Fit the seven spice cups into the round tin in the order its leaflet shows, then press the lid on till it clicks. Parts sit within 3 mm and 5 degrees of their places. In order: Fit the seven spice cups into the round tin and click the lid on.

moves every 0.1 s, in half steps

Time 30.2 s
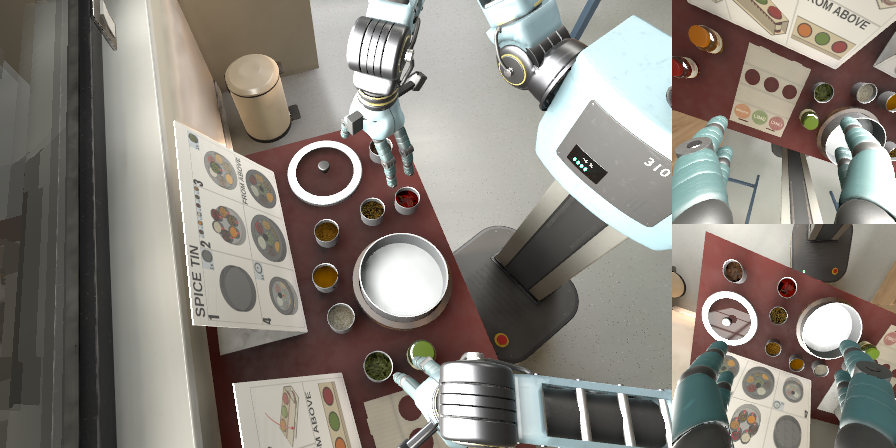C564 R508651360500600500560500420112t519434631i519566631m481566631r481434631e541588429 L526661256500600500440500580112t519566631i519434631m481434631r481566631e602621257

R503498501 L504498500
B499497495
B497488481
B494477463
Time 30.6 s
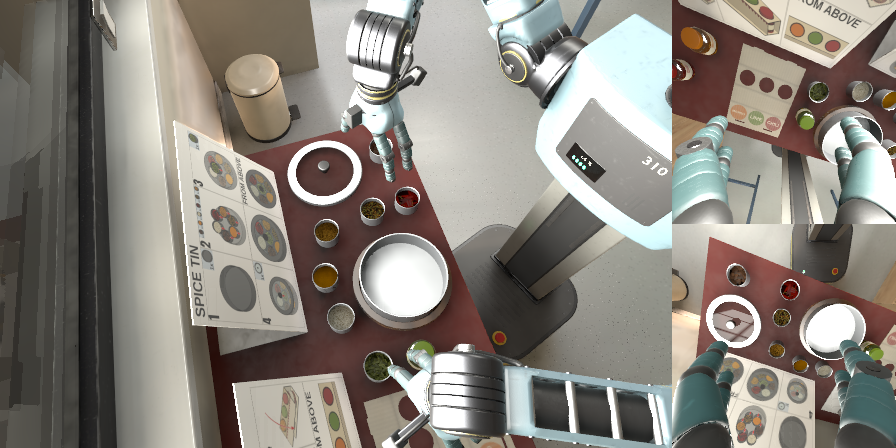C564 R508651363500600501558500419112t519434631i519566631m481566631r481434631e542588432 L524661259500600500442500581112t519566631i519434631m481434631r481566631e599621259

B491468447
B489462437
B488460434
B489462438
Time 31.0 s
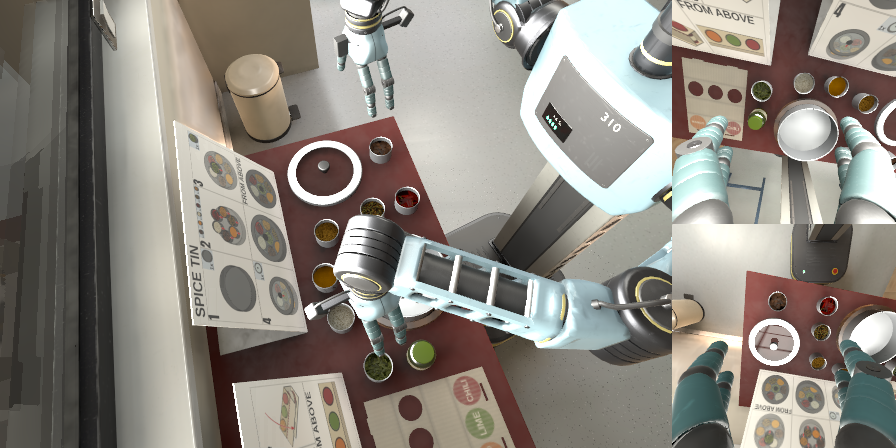C564 R504651404500600500542499409112t519434631i519566631m481566631r481434631e550589460 L501660299500600500458501591112t519566631i519434631m481434631r481566631e578621279

L506500495 B491468448
B494478463
B497490482
hold
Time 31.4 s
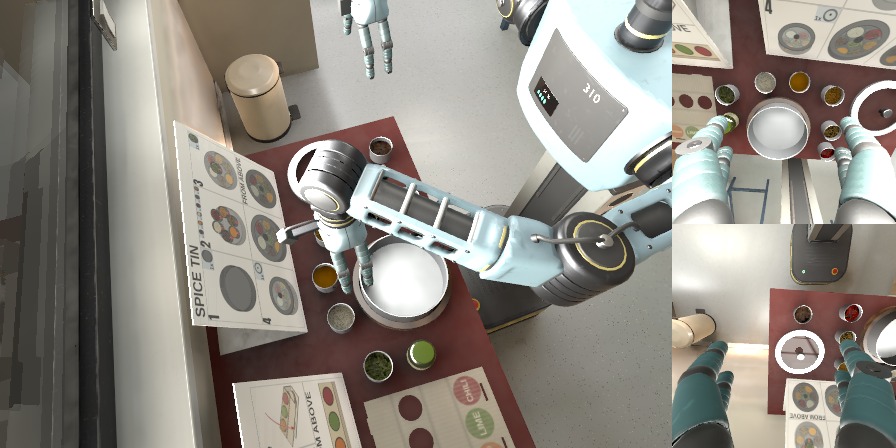C564 R506651422500600499534499406112t519434631i519566631m481566631r481434631e558588477 L493660318500600499466501594112t519566631i519434631m481434631r481566631e565621294

hold
hold
R502500505
hold
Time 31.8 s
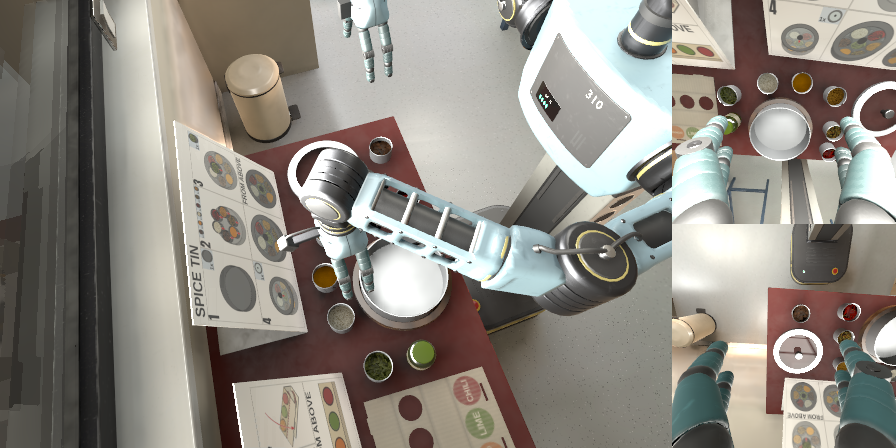C564 R506651420500600500534500406112t519434631i519566631m481566631r481434631e558588477 L493661316500600500466500594112t519566631i519434631m481434631r481566631e565621294

hold
hold
hold
hold
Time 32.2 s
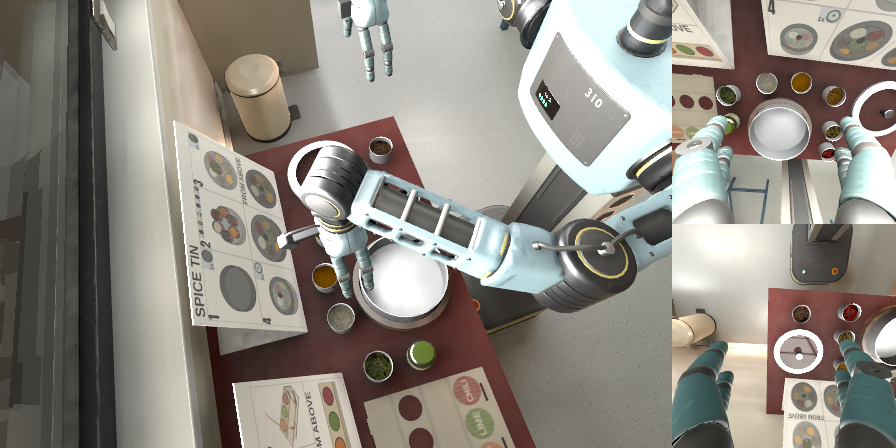C564 R506651421500600500534500406112t519434631i519566631m481566631r481434631e558588477 L493661316500600500466500594112t519566631i519434631m481434631r481566631e565621295

hold
hold
hold
hold
R502498499500498500500
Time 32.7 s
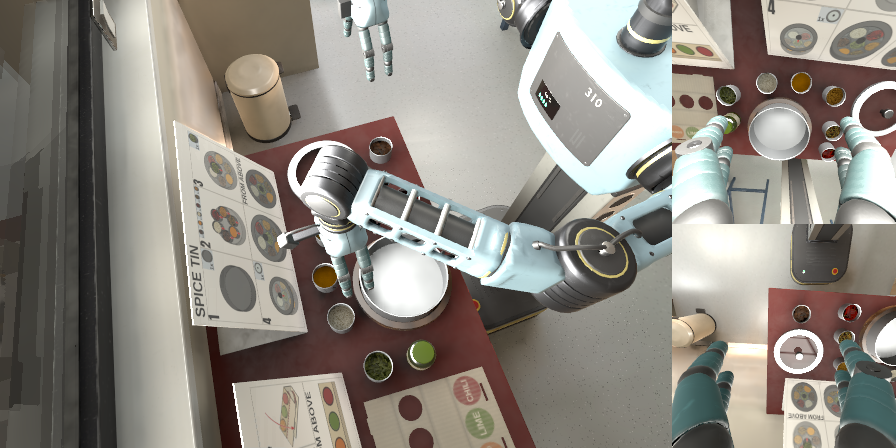C564 R506651421500600500534500406112t519434631i519566631m481566631r481434631e558588477 L493660317500600500466500594112t519566631i519434631m481434631r481566631e565621294

R501500502500494500500
R500500509498486501500e502504504
R500502513496478502500e505506511
R498504519495468502500e509508516
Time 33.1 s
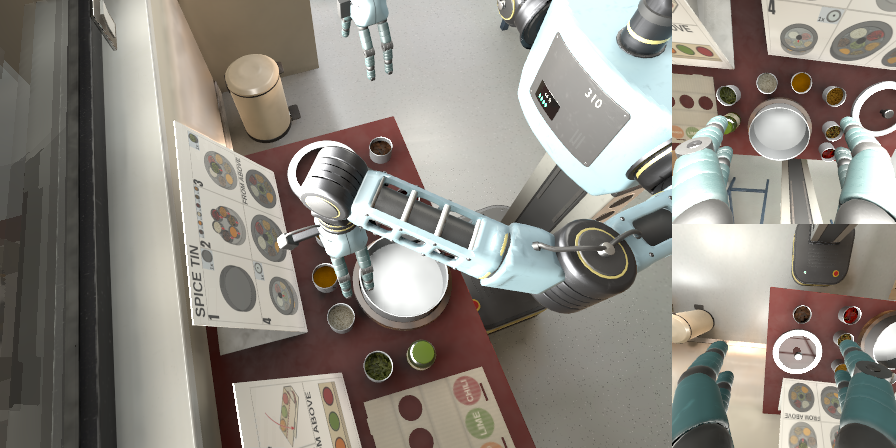C564 R505651422500600499540499408112t519434631i519566631m481566631r481434631e558589478 L493661316500600500466500594112t519566631i519434631m481434631r481566631e565621295

R496504524493458503500e509512520
R494508529491450504500e511516524
R493510532489440505500e512520527
R493514534488430508500e514522531
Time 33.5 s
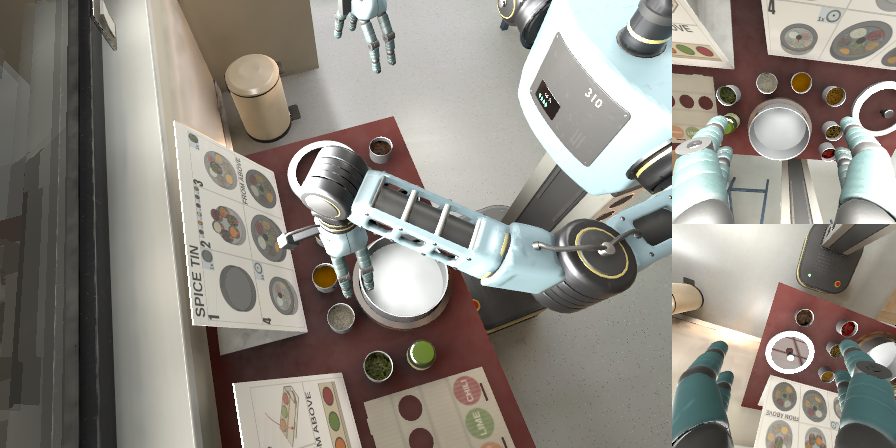C564 R504653426499600494562496422112t519434631i519566631m481566631r481434631e560592482 L493661316500600500466500594112t519566631i519434631m481434631r481566631e565621294

R494518536489420509500e515526533
R494522536488412512500e514532535
R496528535485404516500e517536536
R499532531484398518500e515542537
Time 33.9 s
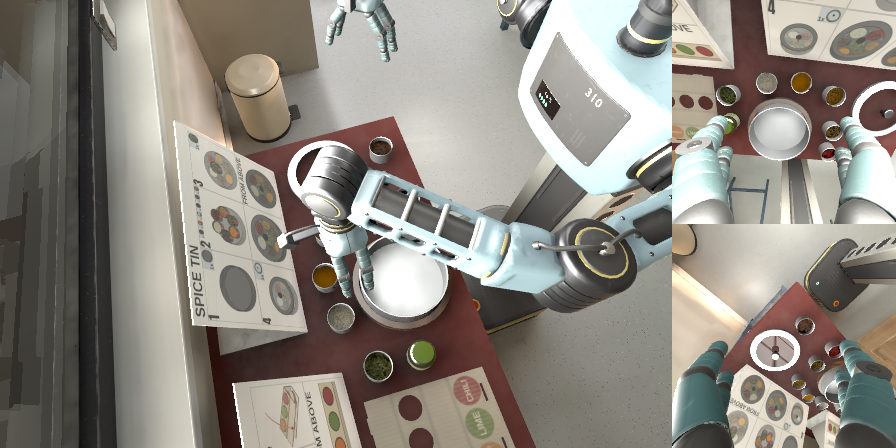C564 R503655431498599487588495452112t519434631i519566631m481566631r481434631e563597488 L493661316500600500466500594112t519566631i519434631m481434631r481566631e565621294

R501536526484390523500e513546538
R502540519483384525500e510548535
R503544512483378530500e507552534
R506546504481374535500e503556531
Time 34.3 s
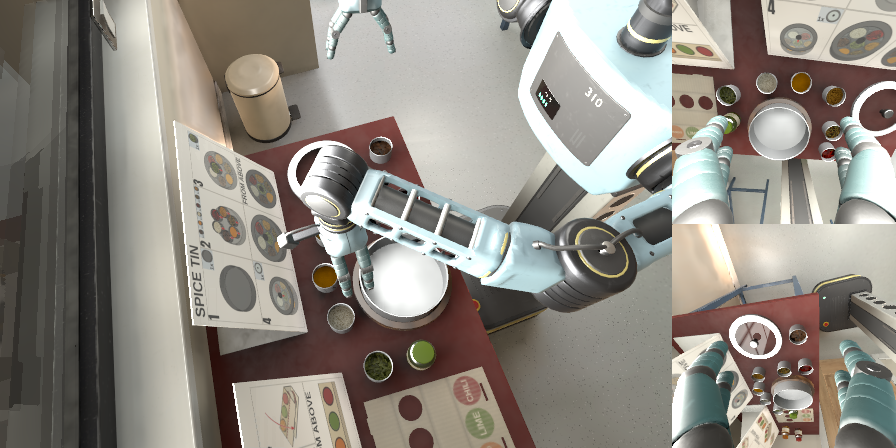C564 R502663435498597474598507520112t519434631i519566631m481566631r481434631e565605494 L493660317500600500466500594112t519566631i519434631m481434631r481566631e565621294

R509548496481370540500e503560530
R509550487479368545500e496562526
R512552479478368548500
R514550469478366552500
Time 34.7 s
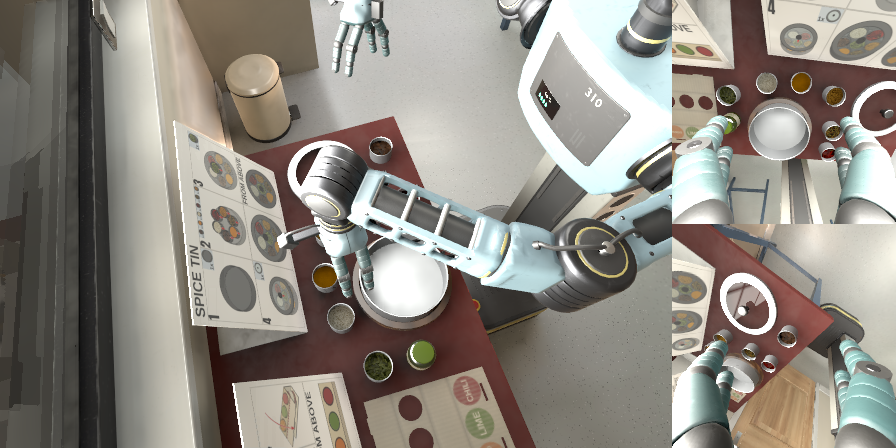C564 R503671434500592462557531576112t519434631i519566631m481566631r481434631e566614499 L493660317500600500466500594112t519566631i519434631m481434631r481566631e565621294

R516550462477368557500
R517546455478370558500e481562511
R519542450477374559500e480564509
R522540446477376561500e475558503
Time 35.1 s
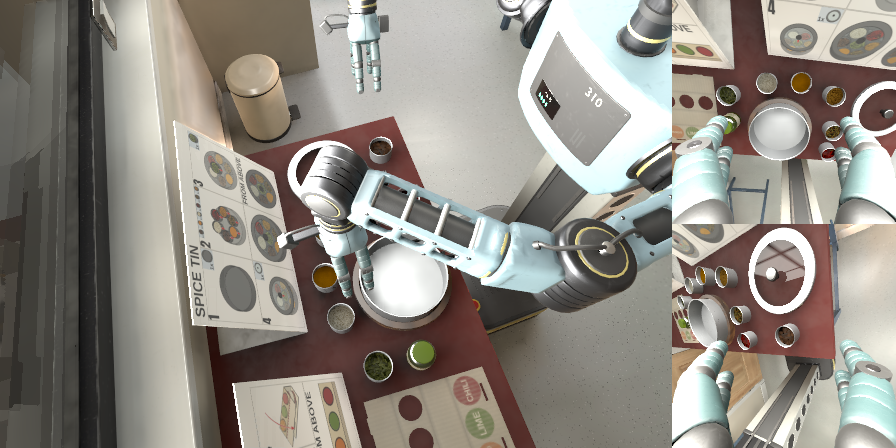C564 R505678428503588453491547588112t519434631i519566631m481566631r481434631e564624501 L493660316500600500466500594112t519566631i519434631m481434631r481566631e565621294

R523536443476382562500e476552500
R523532445477388561500e475548498
R523526445477396559500
R524524447479404556500
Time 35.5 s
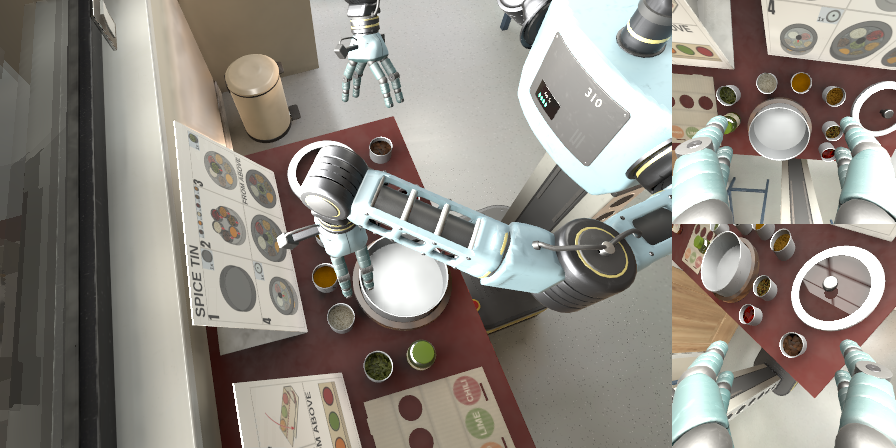C564 R508684418508583444421540547112t519434631i519566631m481566631r481434631e560632501 L493660317500600500466500594112t519566631i519434631m481434631r481566631e565621294

R525522449479412551500
R523518454481422546500
R521514460482430541500
R519512465484440538500
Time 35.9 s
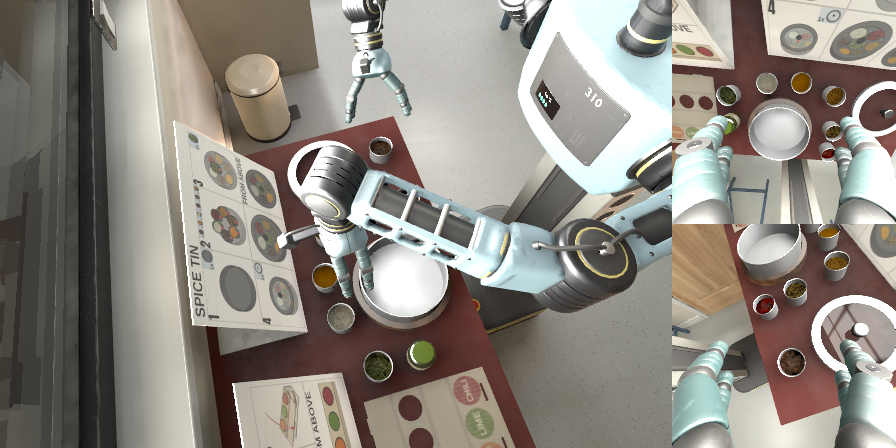C564 R512687411513579441402518502112t519434631i519566631m481566631r481434631e556636500 L493661316500600500466500594112t519566631i519434631m481434631r481566631e565621294

R517510470487452530500
R514506478491464524500
R510504484492474517500
hold
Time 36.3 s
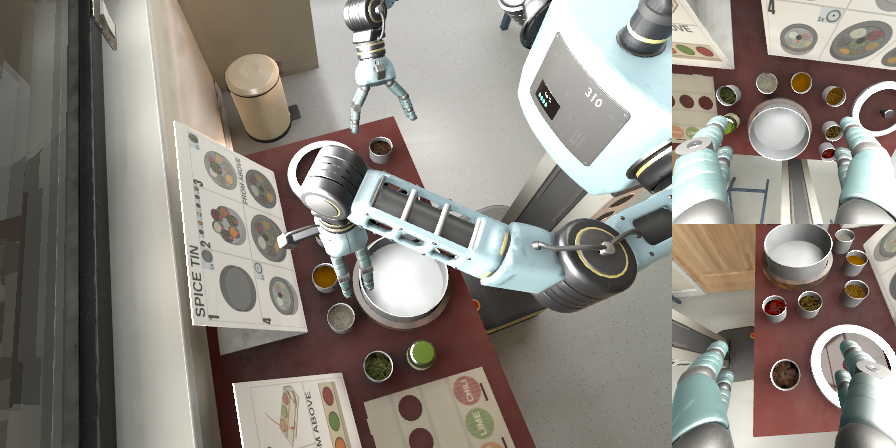C564 R514689407516578439402502478112t519434631i519566631m481566631r481434631e554638499 L493661316500600500466500594112t519566631i519434631m481434631r481566631e565621294

R506500495498492505500
hold
R504498498
hold
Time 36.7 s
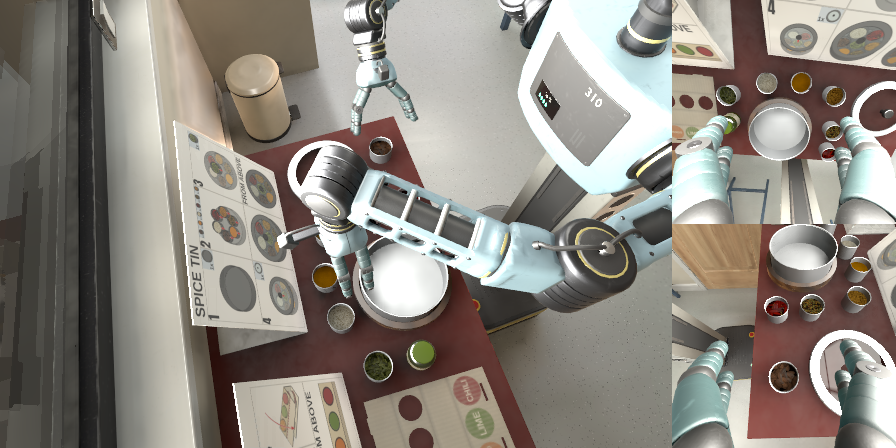C564 R514689406516578439403500475112t519434631i519566631m481566631r481434631e554639499 L493660316500600500466500594112t519566631i519434631m481434631r481566631e565621294

hold
hold
hold
R505498498
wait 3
R503506501t500504500i500495500m500496500r500504500
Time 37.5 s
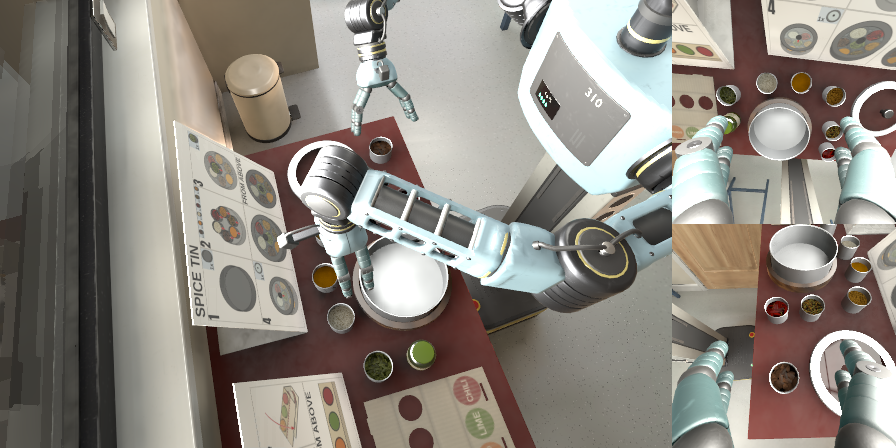C564 R514689406516578439403500475112t519434631i519566631m481566631r481434631e554639499 L493660316500600500466500594112t519566631i519434631m481434631r481566631e565621294

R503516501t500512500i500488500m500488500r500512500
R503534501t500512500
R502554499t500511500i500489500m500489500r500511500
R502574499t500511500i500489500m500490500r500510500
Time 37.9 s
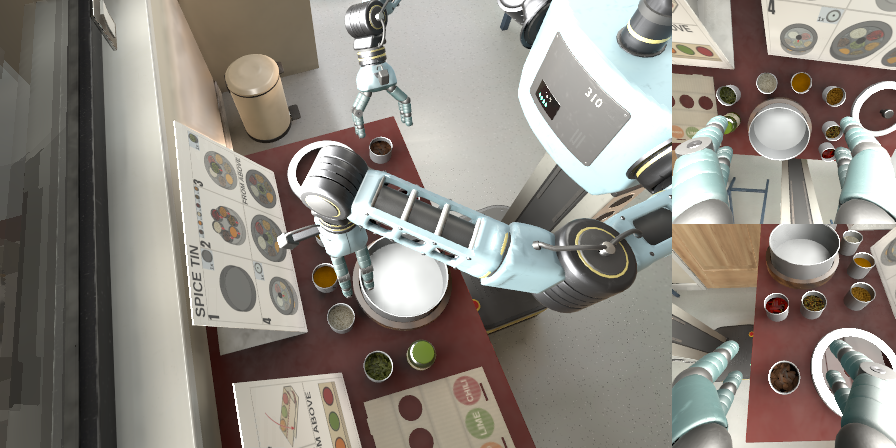C564 R514693406516578439403500475091t519447631i519554631m481554631r481446631e553640498 L493660316500600500466500594112t519566631i519434631m481434631r481566631e565621294

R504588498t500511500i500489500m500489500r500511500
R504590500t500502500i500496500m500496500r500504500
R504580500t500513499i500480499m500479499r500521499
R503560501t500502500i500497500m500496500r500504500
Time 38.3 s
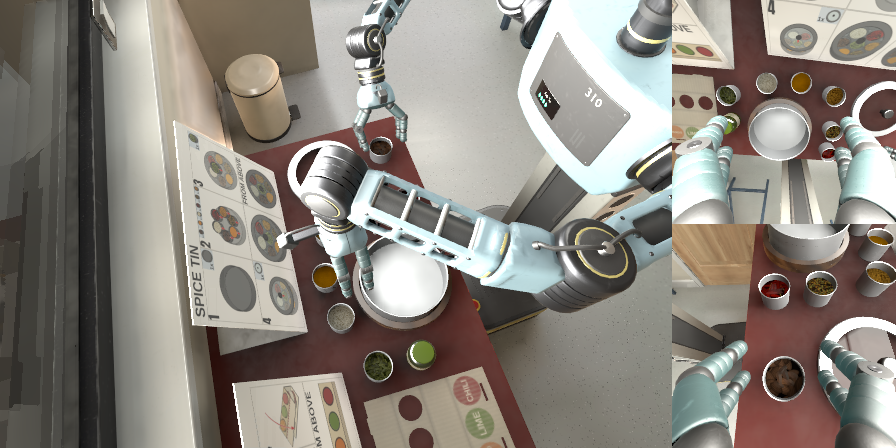C564 R514707406516578439403500474072t519456631i519544632m481544632r481456632e552644497 L493661317500600500466500594112t519566631i519434631m481434631r481566631e565621294

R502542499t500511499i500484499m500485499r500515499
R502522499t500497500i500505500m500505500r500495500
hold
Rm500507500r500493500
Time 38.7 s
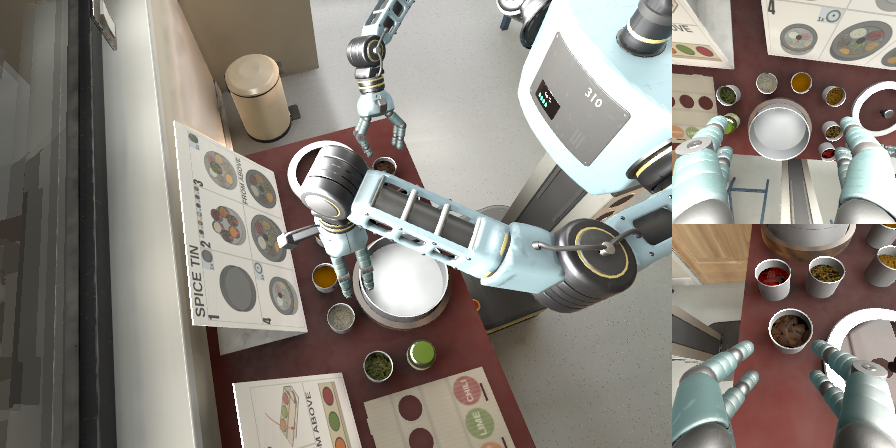C564 R514713406516578439403500474059t519461631i519536631m481537631r481463631e551646497 L493660316500600500466500594112t519566631i519434631m481434631r481566631e565621294

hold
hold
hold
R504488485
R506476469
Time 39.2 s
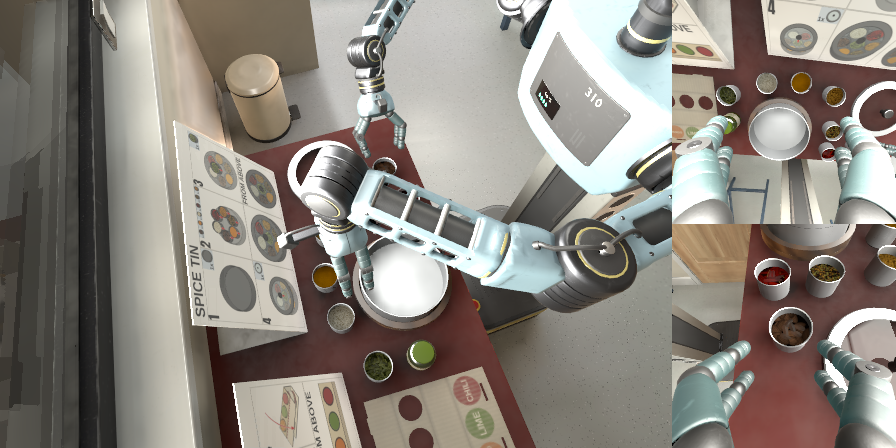C564 R514713406516578439403500475068t519458631i519542632m481542631r481458631e551646497 L493660317500600500466500594112t519566631i519434631m481434631r481566631e565621294

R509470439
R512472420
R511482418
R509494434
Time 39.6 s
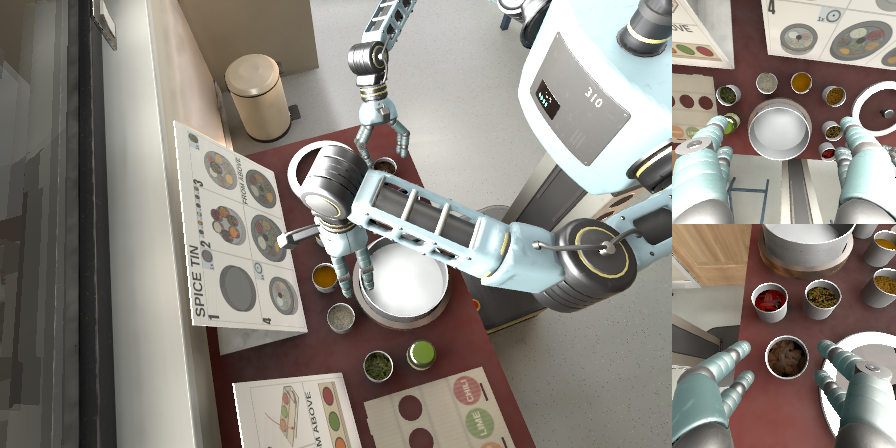C564 R515709397516578439403500475068t519458631i519542632m481542631r481458631e546652493 L493660317500600500466500594112t519566631i519434631m481434631r481566631e565621294

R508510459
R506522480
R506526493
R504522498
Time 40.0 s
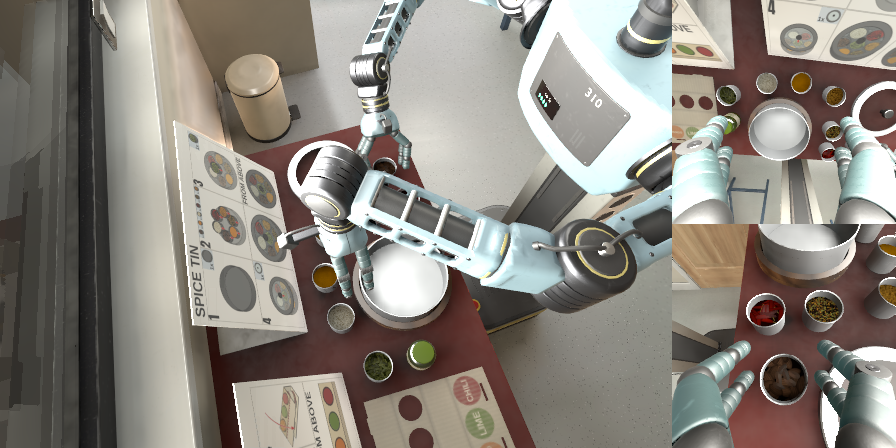C564 R516711390516578439403500474068t519458631i519542632m481542631r481458631e544656490 L493660316500600500466500594112t519566631i519434631m481434631r481566631e565621294

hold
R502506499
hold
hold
